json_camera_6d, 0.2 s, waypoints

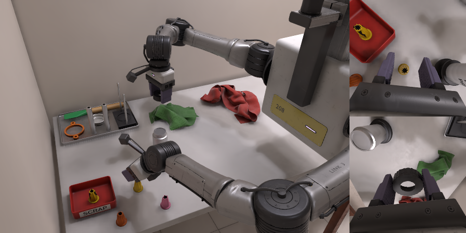R -49 -75 989, 0 81 58, -63 -46 63, 53. L -127 167 894, -56 35 75, 59 -47 66, 50. Base. Camera 742, 1 -81 -58
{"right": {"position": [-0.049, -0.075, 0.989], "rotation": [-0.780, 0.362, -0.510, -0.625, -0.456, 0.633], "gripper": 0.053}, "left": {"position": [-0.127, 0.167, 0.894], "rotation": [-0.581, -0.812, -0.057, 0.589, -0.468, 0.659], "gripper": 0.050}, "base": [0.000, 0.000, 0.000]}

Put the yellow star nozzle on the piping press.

{"right": {"position": [-0.049, -0.075, 0.989], "rotation": [-0.780, 0.362, -0.510, -0.625, -0.456, 0.633], "gripper": 0.042}, "left": {"position": [-0.126, 0.192, 0.911], "rotation": [-0.581, -0.812, -0.057, 0.589, -0.467, 0.659], "gripper": 0.036}, "base": [0.000, 0.000, 0.000]}
